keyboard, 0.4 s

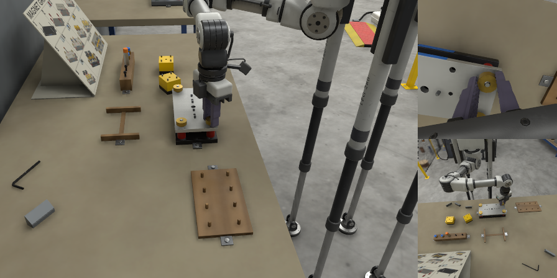R 15 542 848, 0 100 0, 52 0 -86, 25. Base. Camera 608, 1 58 81, 100 -2 0

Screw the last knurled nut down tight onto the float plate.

> e47 x25
